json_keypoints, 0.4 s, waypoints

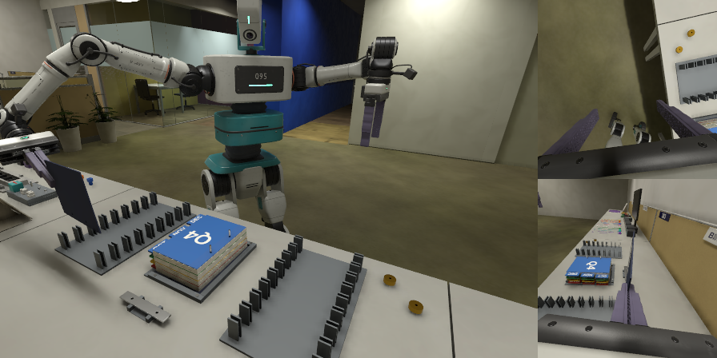R 297 -664 235, 80 39 -46, 42 -91 -4, 2. L 520 201 301, 0 0 -100, 49 -87 0, 128. Base. Camera 1130 -511 512, -81 45 -38, 48 87 1
{"right": {"points": [201.6, -710.9, 290.6, 292.6, -654.3, 235.6, 301.8, -674.1, 234.7]}, "left": {"points": [520.4, 200.4, 421.3, 556.6, 136.1, 301.2, 484.4, 265.3, 301.4]}, "base": [0.0, 0.0, 0.000]}

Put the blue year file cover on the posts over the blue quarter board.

{"right": {"points": [306.9, -602.6, 287.8, 417.2, -573.1, 249.5, 418.7, -592.3, 244.3]}, "left": {"points": [520.4, 200.1, 421.7, 556.5, 135.6, 301.6, 484.4, 264.8, 301.8]}, "base": [-0.1, 0.0, 0.000]}
